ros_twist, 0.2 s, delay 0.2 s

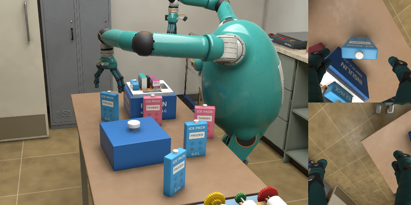R 371 -400 1096, 0 0 -100, 0 100 0, 126, tips 0 -75 146, 12 74 147, -12 74 147. L 543 196 969, -2 -1 -100, 97 -24 -1, 116, tips 0 67 145, 12 -66 147, -12 -66 147. Base. Camera -54 1754 1504, 22 -91 -34, -97 -24 1

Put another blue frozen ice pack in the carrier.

right_twist: {linear: {x: 0.000, y: 0.000, z: 0.000}, angular: {x: 0.00, y: 0.00, z: 0.00}}
right_gripper: {position: 0.126}
right_thumb: {thumb_x: 0.000, thumb_y: 0.000, thumb_z: 0.000}
right_index: {index_x: 0.000, index_y: 0.000, index_z: 0.000}
right_middle: {middle_x: 0.000, middle_y: 0.000, middle_z: 0.000}
left_twist: {linear: {x: -0.008, y: -0.002, z: -0.069}, angular: {x: 0.03, y: -0.07, z: 0.02}}
left_gripper: {position: 0.101}
left_thumb: {thumb_x: 0.000, thumb_y: -0.053, thumb_z: 0.000}
left_index: {index_x: 0.000, index_y: 0.049, index_z: 0.001}
left_middle: {middle_x: 0.000, middle_y: 0.047, middle_z: 0.001}
cmd_vel: {linear: {x: 0.000, y: 0.000}, angular: {z: 0.00}}
